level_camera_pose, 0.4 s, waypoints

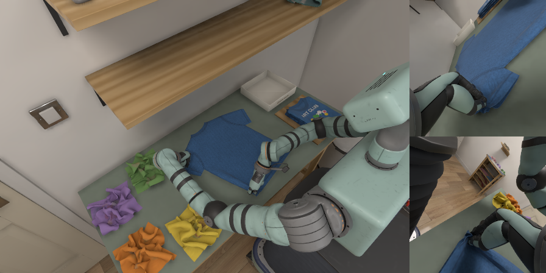R 147 926 426, 0 100 0, -65 0 -76, 0, tips 12 29 105, 18 40 105, 3 41 106. L -147 927 571, 0 100 1, -50 0 -86, 0, tips 12 -32 103, 17 -35 103, 3 -39 104. Base. Camera 1720, -5 78 62, 100 7 0
R537732357500600500435500424000t500500500i500500500m500500500 L463732393500600501450500414000t500500500i500500500m500500500 B500500500

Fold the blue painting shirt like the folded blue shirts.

R537731357t506537480i496476485m502487493 L464730393500600500450500414000t505469483i497518488m501513493
